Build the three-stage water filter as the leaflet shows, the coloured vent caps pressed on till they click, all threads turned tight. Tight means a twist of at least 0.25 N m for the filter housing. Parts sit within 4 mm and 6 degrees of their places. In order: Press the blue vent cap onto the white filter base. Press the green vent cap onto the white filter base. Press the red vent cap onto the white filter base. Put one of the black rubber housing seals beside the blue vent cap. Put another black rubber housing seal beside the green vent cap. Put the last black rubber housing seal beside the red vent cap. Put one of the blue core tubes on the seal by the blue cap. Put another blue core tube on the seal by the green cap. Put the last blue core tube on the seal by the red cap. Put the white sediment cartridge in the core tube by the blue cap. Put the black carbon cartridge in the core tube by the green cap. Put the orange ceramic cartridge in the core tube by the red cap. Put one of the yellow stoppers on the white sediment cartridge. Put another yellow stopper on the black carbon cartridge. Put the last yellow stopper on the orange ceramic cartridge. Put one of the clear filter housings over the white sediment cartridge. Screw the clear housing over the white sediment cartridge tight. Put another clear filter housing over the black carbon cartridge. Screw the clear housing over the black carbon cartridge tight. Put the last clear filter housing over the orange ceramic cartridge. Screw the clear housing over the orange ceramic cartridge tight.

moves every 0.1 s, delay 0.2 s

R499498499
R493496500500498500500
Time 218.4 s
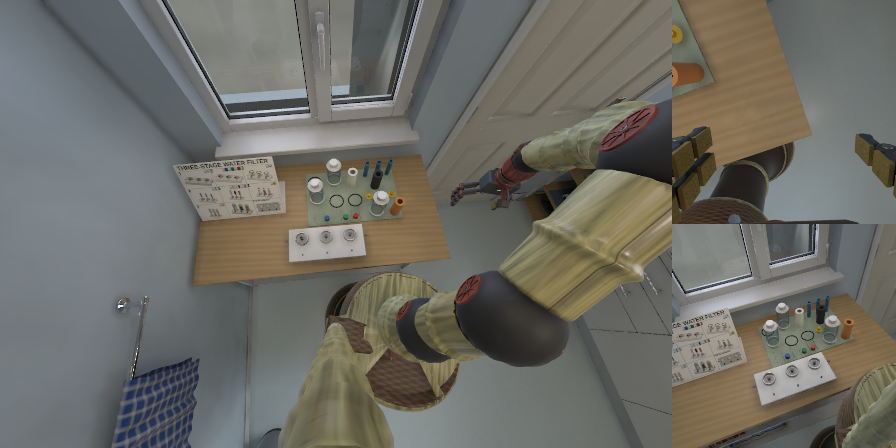C569 R627688344500600500598500480132e582543285

R485493501500495500460
R472495502500490500460
R460501503500486500460
R451509504500483500460
R448513505500481500460
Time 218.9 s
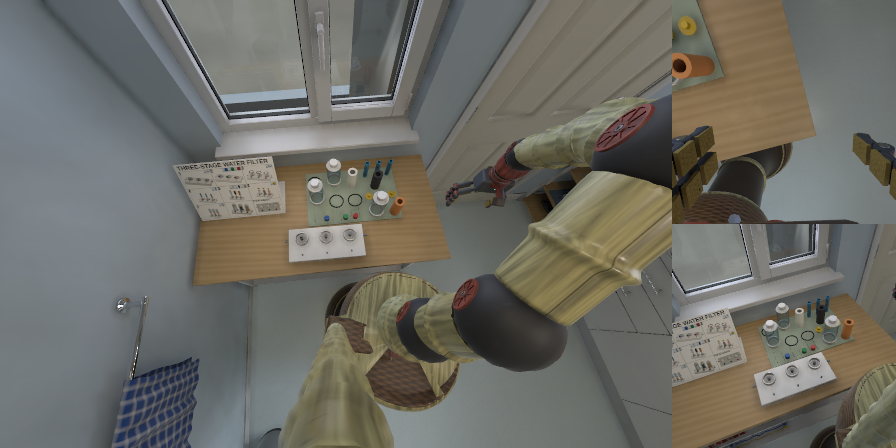C569 R619687345500600500599500489126e578542284

R447515506501480500460
R446517505500480501460
R446517504500480501460
R446517505500480501460
R446517505501480501465
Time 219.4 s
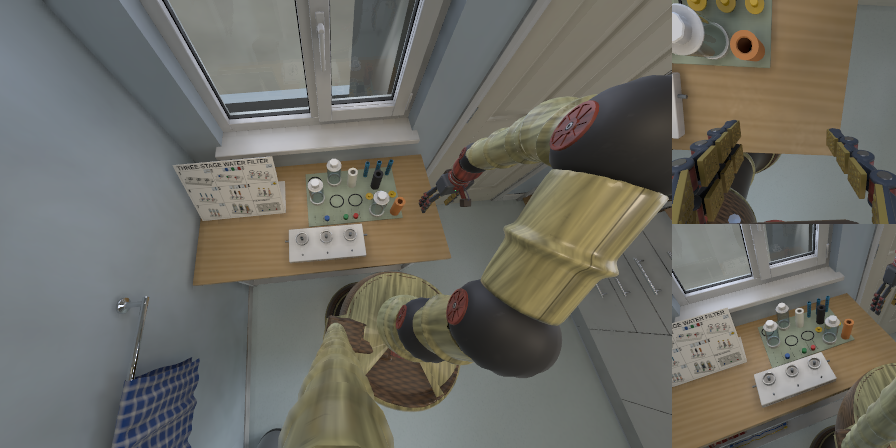C569 R593694348501600499597499523082e569542287

R446517505501480502500
R447517505501480502500
R447517505500480501500
R447517505500480501500
R447518505500480501500
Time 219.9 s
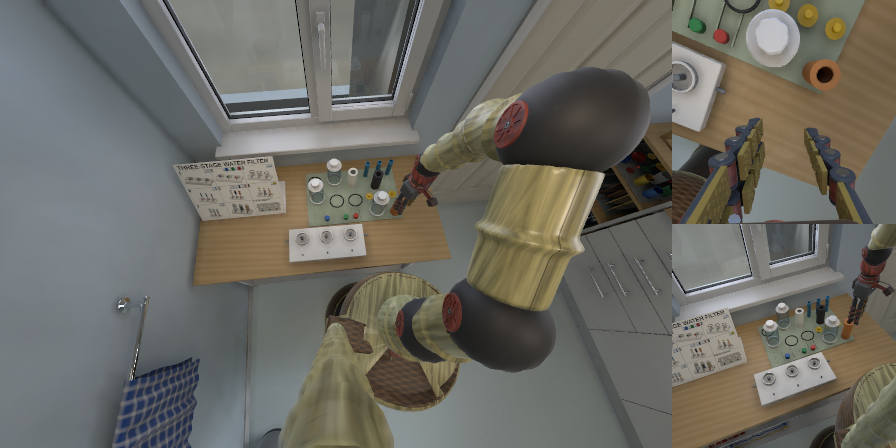C569 R566704351501600500584499555042e559545294

R447518505501480502500
R447517506501480502500
R447516506501480502500
R447517505500480501500
R447517505500480501500
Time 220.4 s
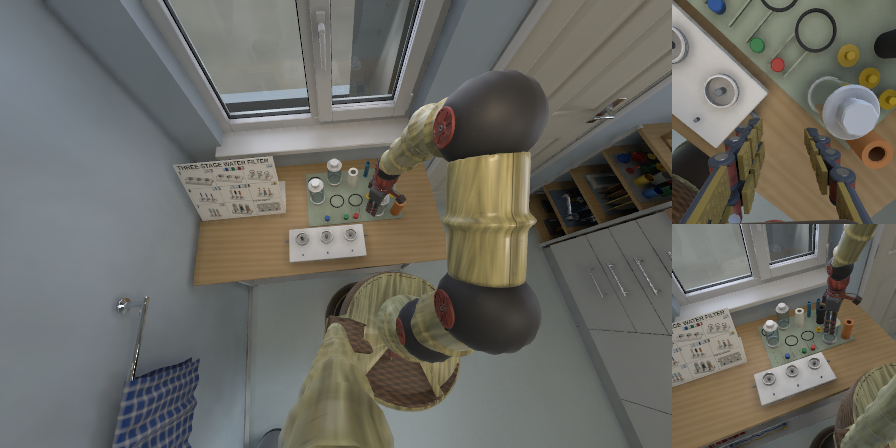C569 R539713354501600500560500580042e545551302

R447517506500480501500
R448518506501480502500
R448520506501481502500
R450524505500481501500
R452528505500482501500
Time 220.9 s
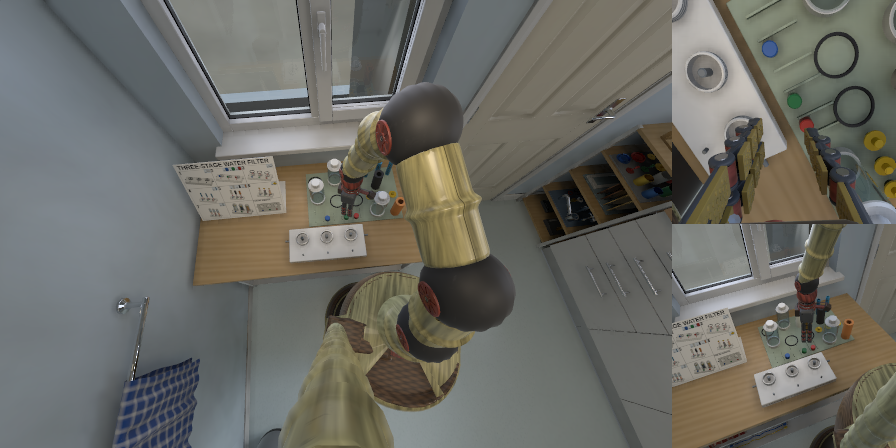C569 R513723357501600500528500596042e530560308

R460534504500485501500
R470539503501489502500
R482538502501493502500
R492531500
R499519500501499501500
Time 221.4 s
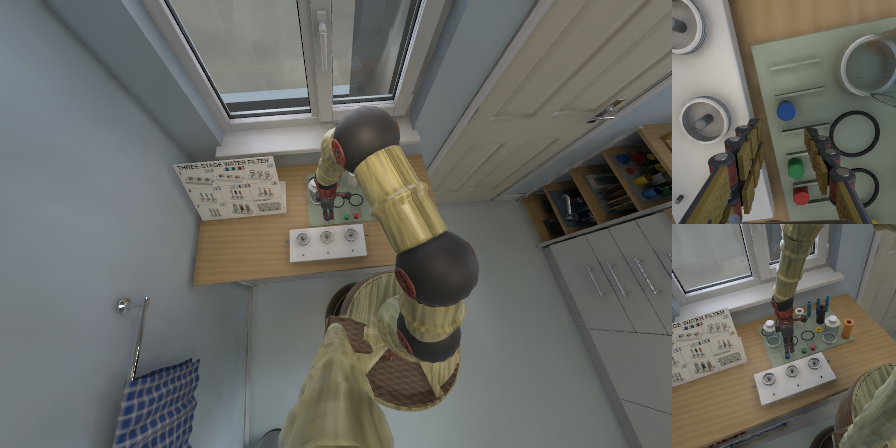C569 R493740359501600499503500600042e514574316

R501508499
hold
hold
hold
hold
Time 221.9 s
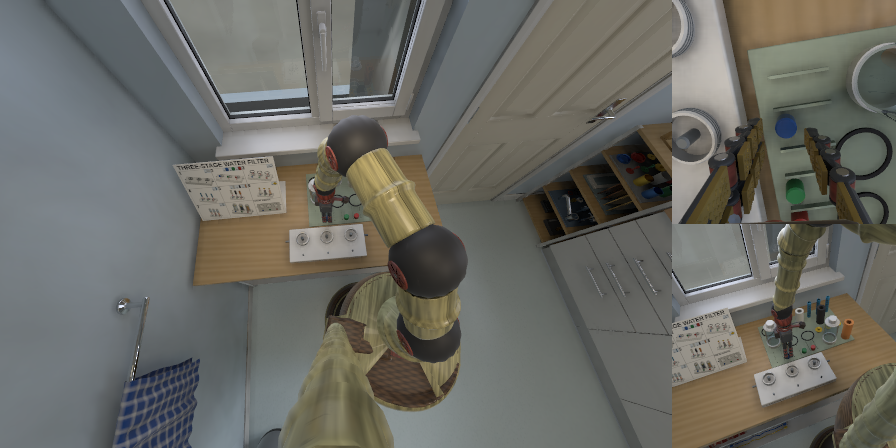C569 R491747359500600500501500600042e511582319

R501497500
hold
R501496499
hold
hold
hold
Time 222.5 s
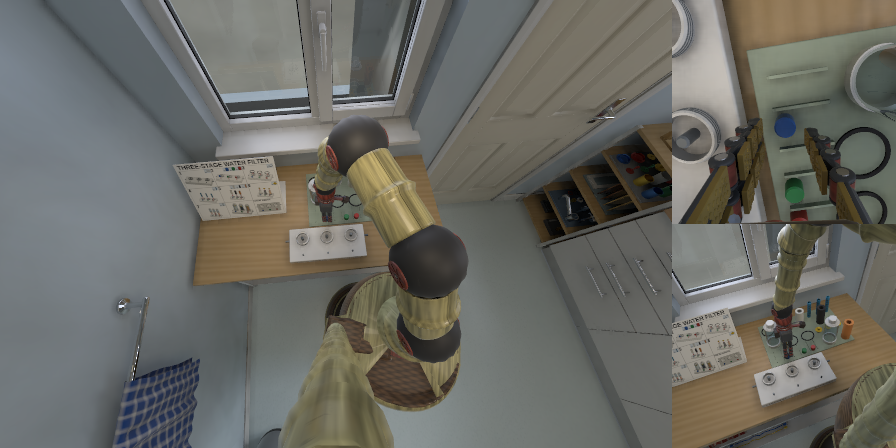C569 R491747359500600500501500600042e511582319

R501509499
R500519500500499500465
R500523500
R500517501500500500500
R501509498
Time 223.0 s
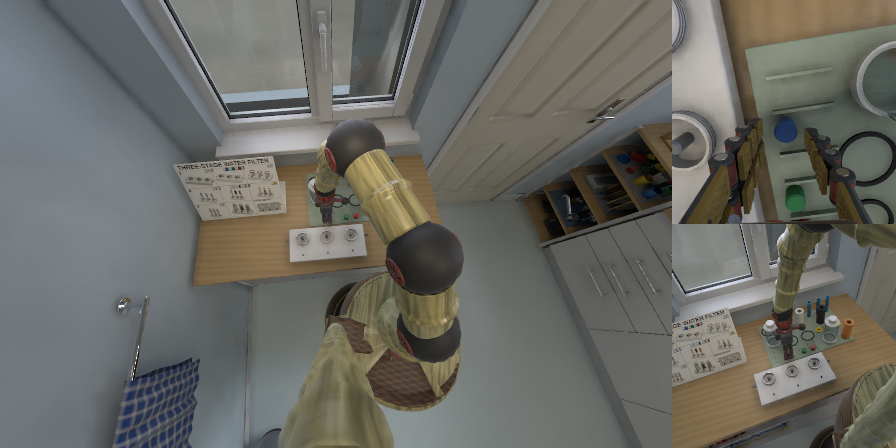C569 R491752360500600500500500600042e510585321

R501502498
hold
R501498499500500500473
hold
hold
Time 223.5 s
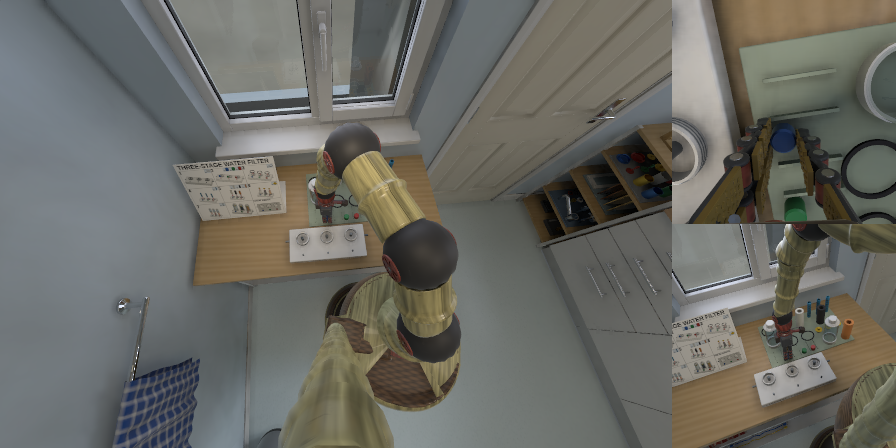C569 R491756360500600500501500600025e510589322

hold
hold
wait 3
R501498498
hold
hold
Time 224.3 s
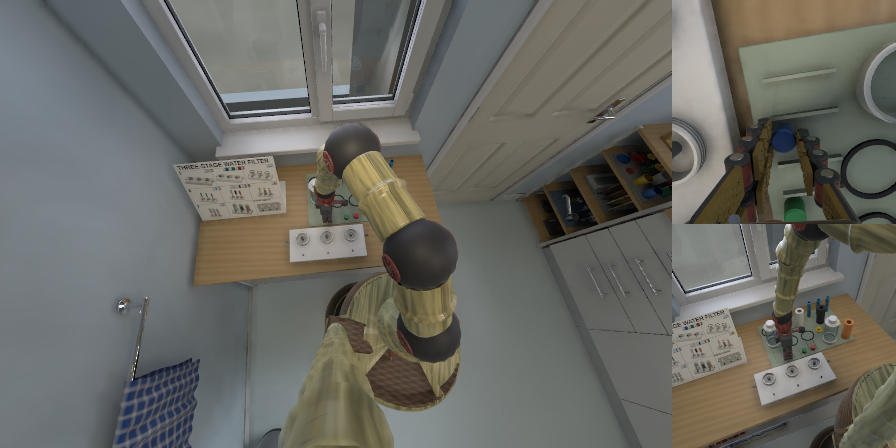C569 R491756360500600499501501600024e510590322

hold
R500487498
R499476496501502500500
R494465488501510500500
R489464476500519500500
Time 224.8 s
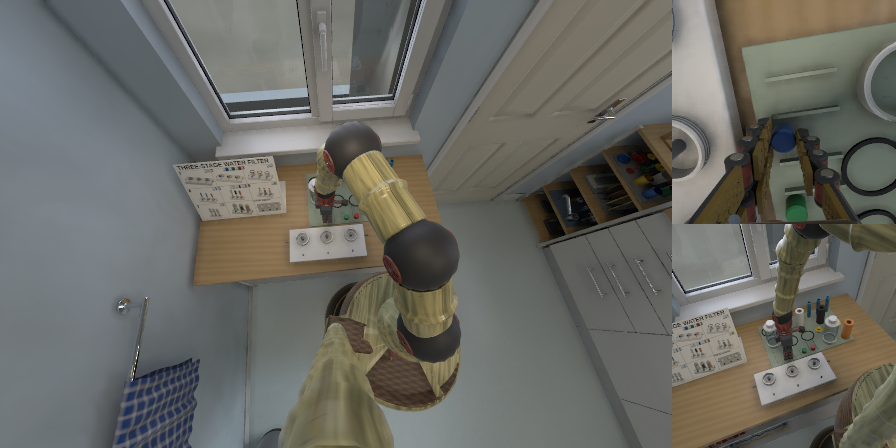C569 R491752359500600500502500600024e510586320

R483469467500527500500
R480478461499532500500
R479487459499535500500
R478491459499535501500
R479495459499535501500
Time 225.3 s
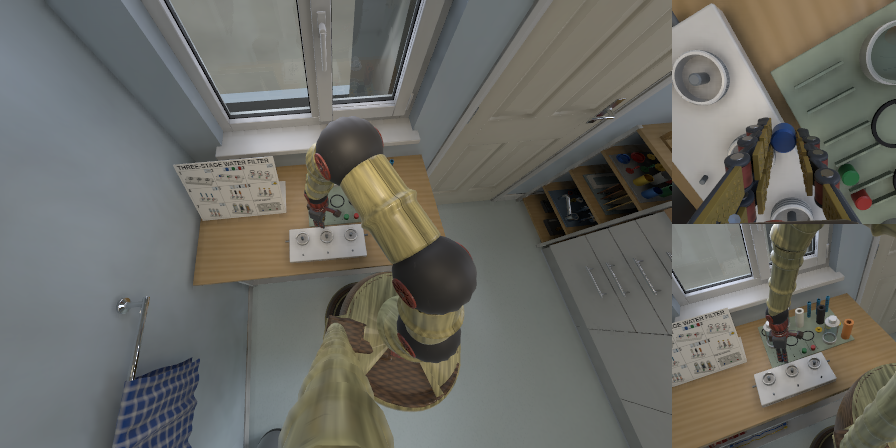C569 R483739346501600501541499591024e507574311

R479497458499535501500
R479498458499536501500
R479500459499535501500
R480502461499533500500
R482505464499530500500
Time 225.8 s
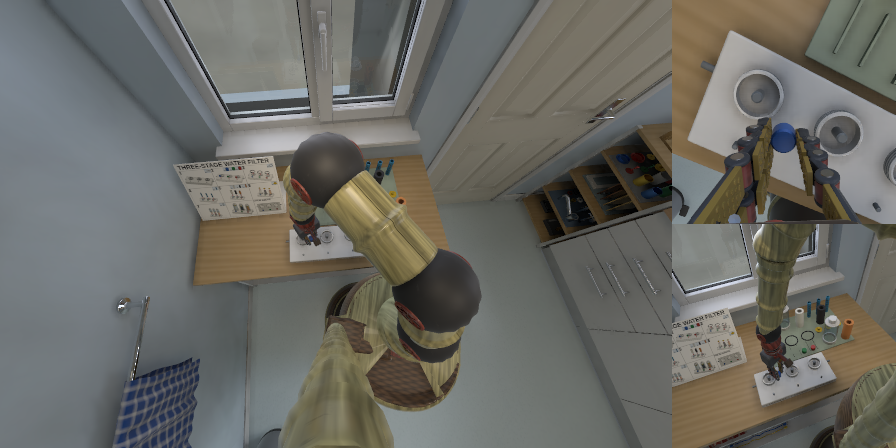C569 R472738326500600501586500550024e499570299

R486509472500524501500
R490512481500516501500
R496509490499508501500
R499503496
R501499499500501500500
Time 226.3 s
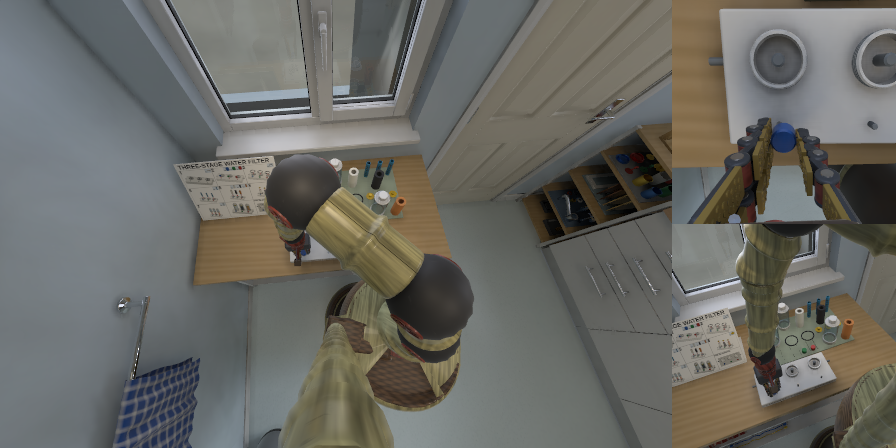C569 R465743312500600500599500511024e490573292

hold
hold
hold
R498504500
R497509502
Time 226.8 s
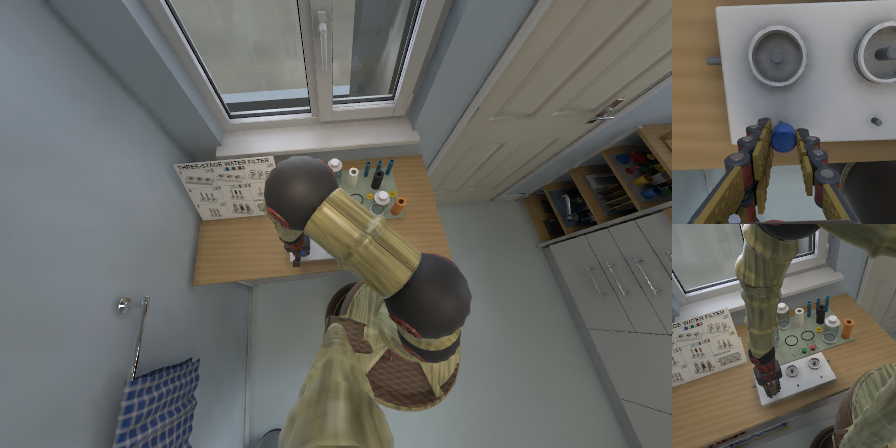C569 R465743312500600500600500510024e490573291

R498512502
R500510501
R501508499
R501508498501500501500
R501507498
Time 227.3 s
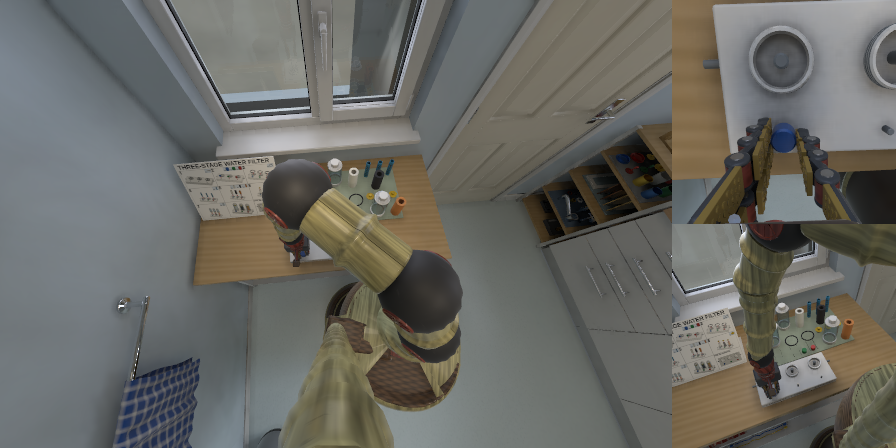C569 R464748312501600500600499510024e488577293

R501507499
R500508499
hold
R500509499
R500508499
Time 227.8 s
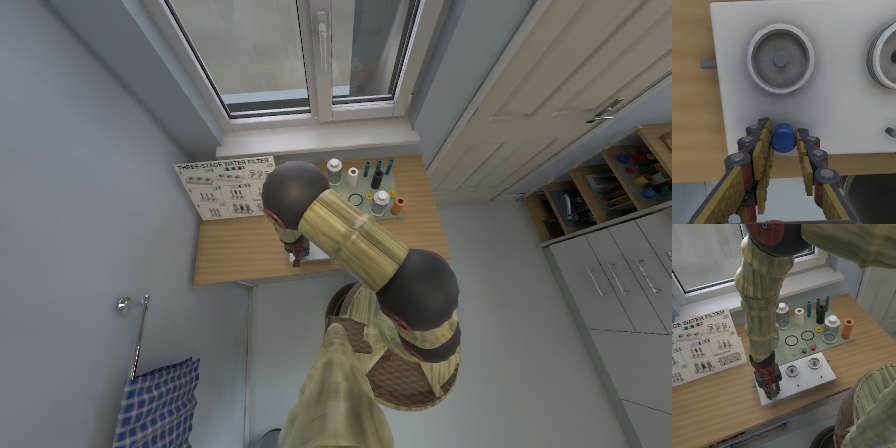C569 R463750313500600500600500509024e486580295

R500504499
R500500499
R500498499
R500496499
hold
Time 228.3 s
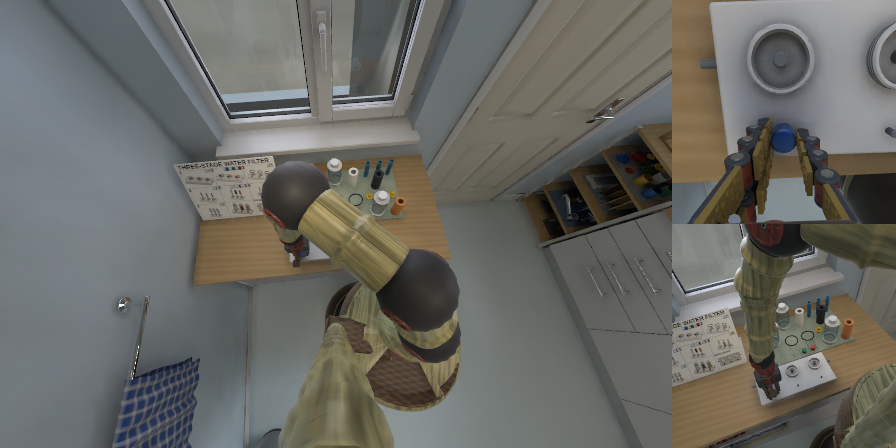C569 R463749313500600500600499510024e486579294

hold
R500496499500500501516
hold
hold
hold
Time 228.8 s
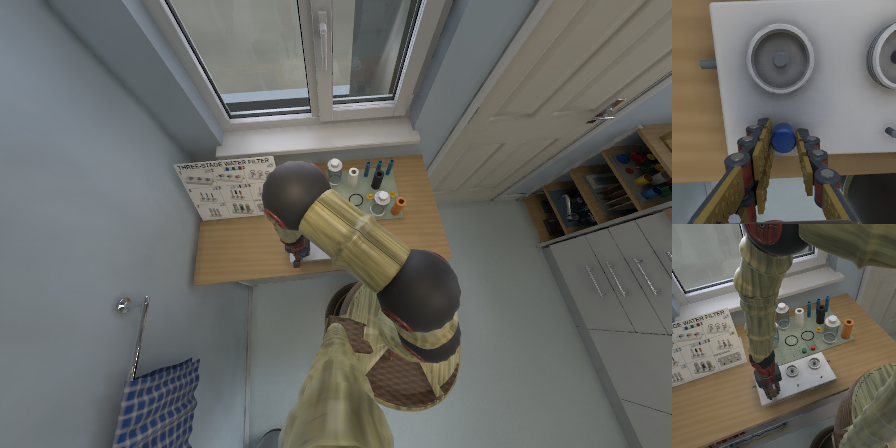C569 R464749312500600500600500509024e487579293

hold
hold
hold
hold
R501497499
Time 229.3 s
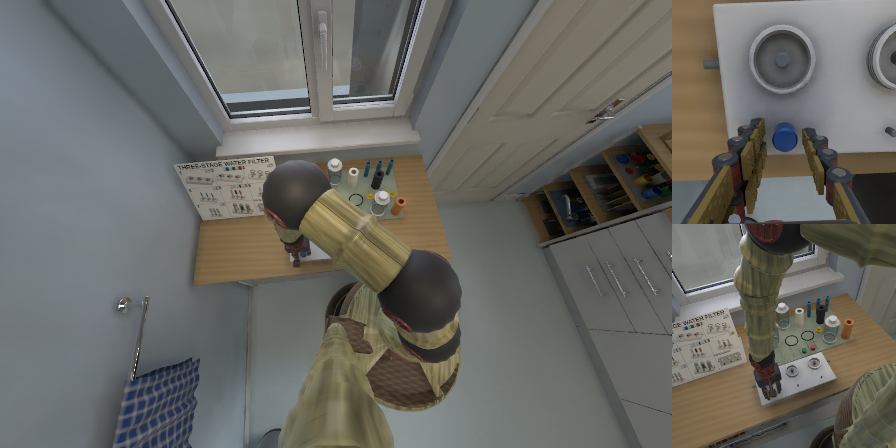C569 R464749313500600500600500510040e487578293

R502487499500499500500
R505477502500496500500
R517475514500486500500
R530482527500475500503
R540489536500467500500
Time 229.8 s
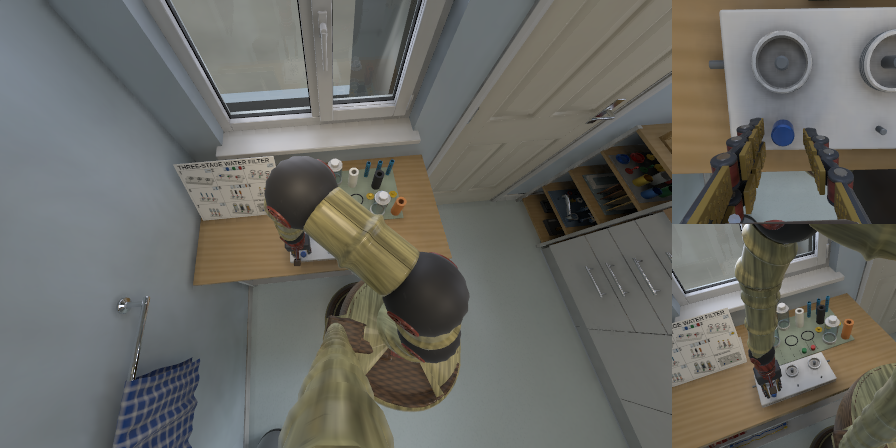C569 R465743313499600500599501514040e490575292

R542494540500464499500
R543497539500464499500
R542498539500463499500
R542498539501463499500
R543498540501463499500
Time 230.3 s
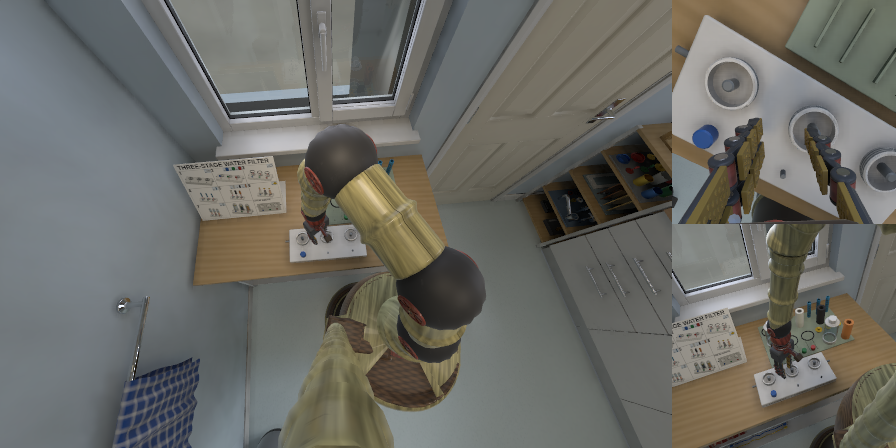C569 R484739332499600499575501566043e504571303

R544500539501463500500
R543502540501463500500
R541508538501465499500
R536512534501469499500
R526518523501477499500
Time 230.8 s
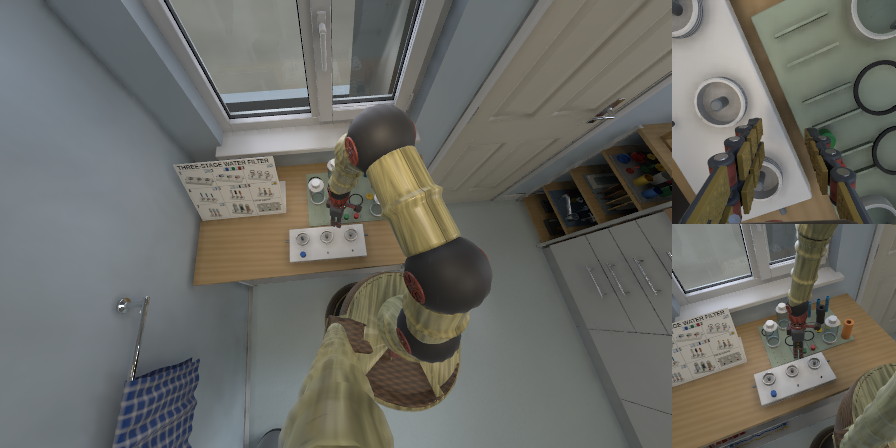C569 R505740352499600499520501598043e519573315

R516519514501486499500
R507513505501494499500
R502504501
hold
R501498498501500500500
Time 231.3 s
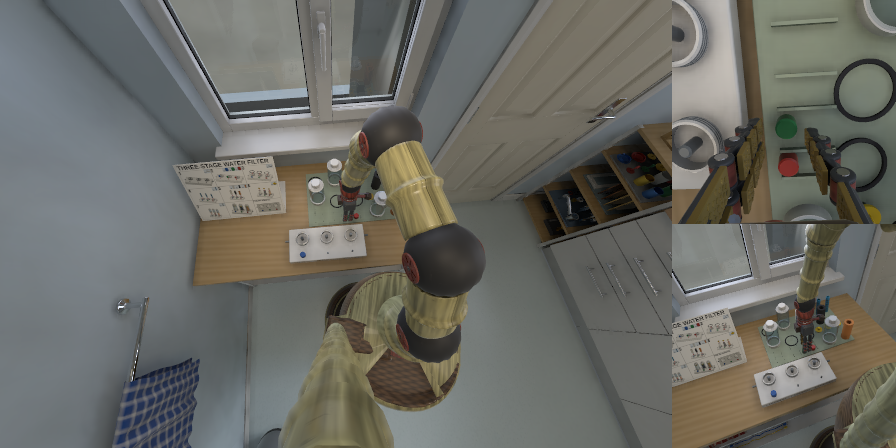C569 R514748361500600499491501600043e526581323

hold
hold
R500508500
R500517500500500500464
R501520499
